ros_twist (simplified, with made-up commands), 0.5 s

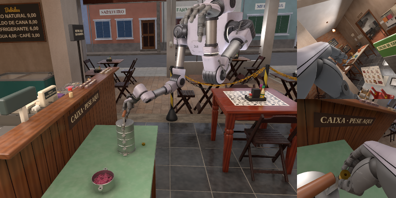R 448 -379 1026, 27 -3 -96, -13 -99 0, 20, tips 15 30 124, 22 64 125, 5 64 125, -12 43 55, -28 40 51. L 566 291 1588, 57 5 -82, -82 -2 -57, 96, tips 15 12 123, 26 -105 124, 5 -106 125, -16 -106 122, -40 -102 103. Base. Camera 1230 826 1601, -60 -73 -31, -77 64 -3

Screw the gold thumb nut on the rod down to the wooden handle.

right_twist: {linear: {x: -0.002, y: 0.000, z: -0.001}, angular: {x: 0.00, y: 0.01, z: 1.94}}
right_gripper: {position: 0.023}
right_thumb: {thumb_x: 0.002, thumb_y: -0.005, thumb_z: 0.001}
right_index: {index_x: 0.000, index_y: 0.002, index_z: 0.000}
right_middle: {middle_x: 0.000, middle_y: 0.005, middle_z: 0.000}
right_ring: {ring_x: 0.000, ring_y: 0.000, ring_z: 0.000}
right_little: {little_x: 0.000, little_y: 0.000, little_z: 0.000}
left_twist: {linear: {x: 0.000, y: 0.000, z: 0.000}, angular: {x: 0.00, y: 0.00, z: 0.00}}
left_gripper: {position: 0.096}
left_thumb: {thumb_x: 0.000, thumb_y: 0.000, thumb_z: 0.000}
left_index: {index_x: 0.000, index_y: 0.000, index_z: 0.000}
left_middle: {middle_x: 0.000, middle_y: 0.000, middle_z: 0.000}
left_ring: {ring_x: 0.000, ring_y: 0.000, ring_z: 0.000}
left_little: {little_x: 0.000, little_y: 0.000, little_z: 0.000}
cmd_vel: {linear: {x: 0.000, y: 0.000}, angular: {z: 0.000}}
